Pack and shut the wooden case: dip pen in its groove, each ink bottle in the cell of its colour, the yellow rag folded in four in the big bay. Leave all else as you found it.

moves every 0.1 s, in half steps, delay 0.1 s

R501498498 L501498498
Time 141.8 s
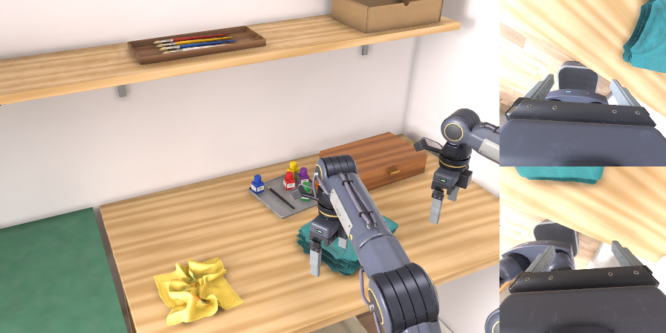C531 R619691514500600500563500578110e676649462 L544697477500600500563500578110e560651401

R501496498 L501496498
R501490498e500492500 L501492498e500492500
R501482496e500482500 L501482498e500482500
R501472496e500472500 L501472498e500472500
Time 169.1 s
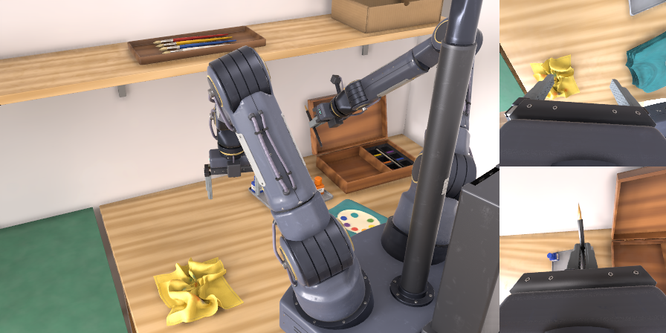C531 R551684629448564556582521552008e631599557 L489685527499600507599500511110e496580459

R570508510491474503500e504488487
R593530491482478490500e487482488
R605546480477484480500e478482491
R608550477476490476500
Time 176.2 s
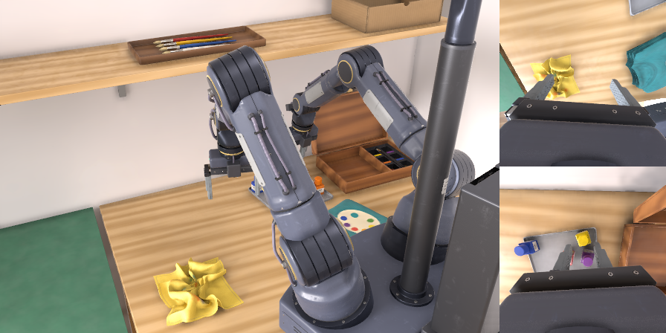C531 R537719630489597521587500549042e570614562 L489685527499600507599500511110e496580459

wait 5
R503500499
hold
hold
hold
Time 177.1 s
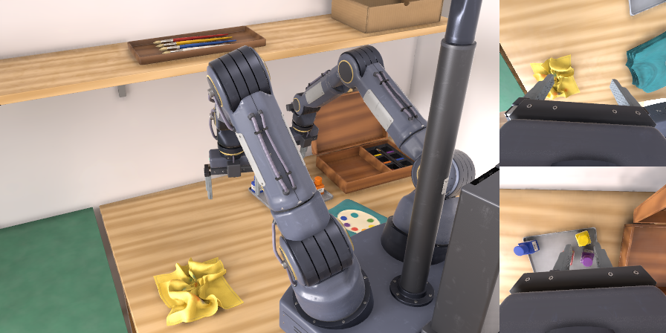C531 R537719630488597521587500549042e570614562 L489685527499600507599500511110e496580459

R497514510500504500500
R495532517500506500500
R495542515
R498536506
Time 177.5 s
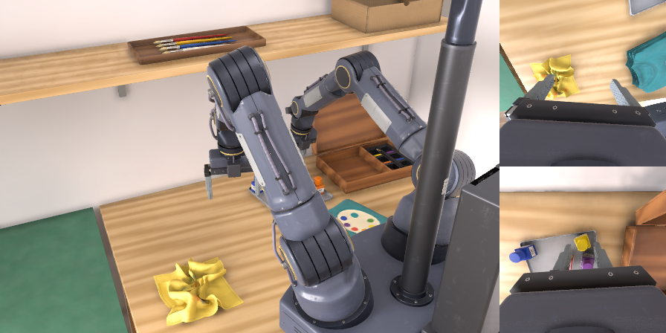C531 R536725633489597521589500546042e569619564 L488685527499600507599500511110e496580459

R503522499
R501508498
hold
R501498498
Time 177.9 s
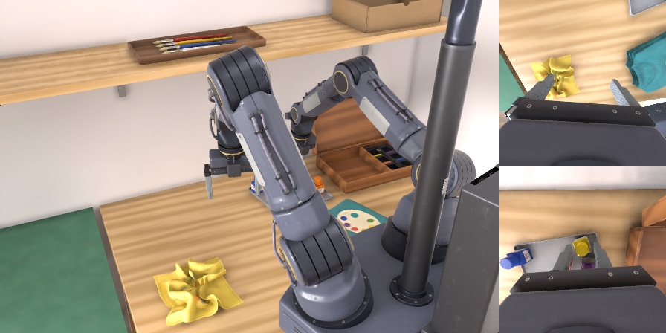C531 R536728633489597521589500546042e568622565 L489685527499600507599500511110e496580459

R501496498500500500477
hold
hold
hold
hold
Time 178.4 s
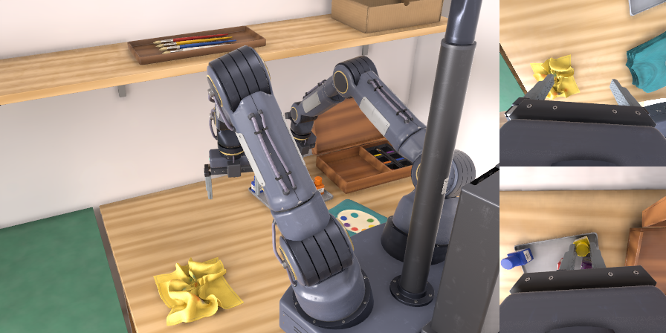C531 R536728633489597521589500546023e568622565 L489685527499600507599500511110e496580459

hold
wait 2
R501466498
R503434499
R508404500
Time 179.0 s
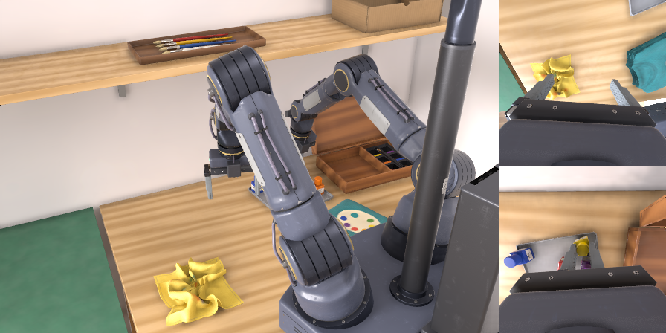C531 R536722633489597521589500546023e569617563 L488685527499600507599500511110e496580459

R522402503500502500500
R563428513500508500500
R606468523500514500500e547472504
R631494531500516500500
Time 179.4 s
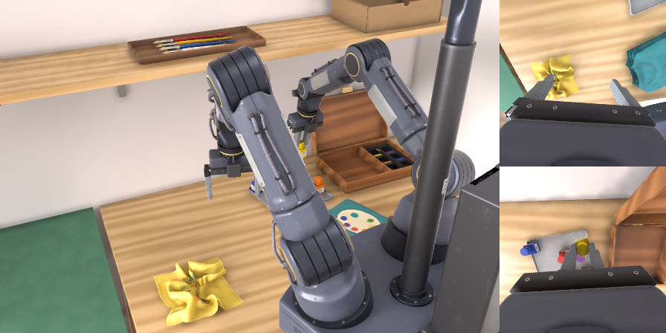C531 R548708636490597522591500542023e577608561 L488685527499600507599500511110e496580459

R630498533500516500500
R630498539500516500500
R630498545500516500500
R624498554501516498500
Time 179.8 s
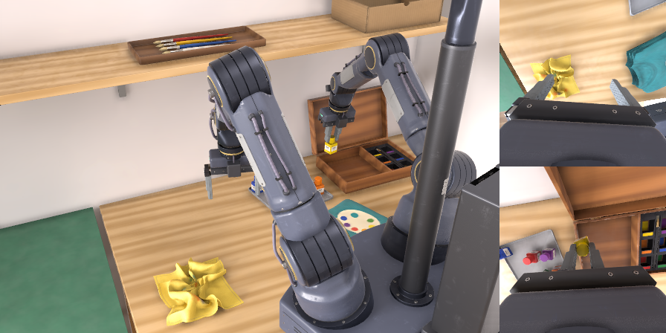C531 R575708644492597523595500531023e590607566 L489685527499600507599500511110e496580459

R620496559501516498500
R619496562500516500500
R614500563502514501500
R607516559502514501500
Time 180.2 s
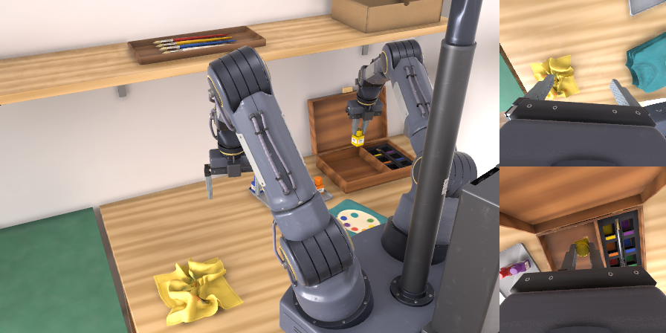C531 R600708657495597523598500520023e601616573 L489685527499600507599500511110e496580459

R588534548500512500500
R552550529
R520554510503502499500
R501534498
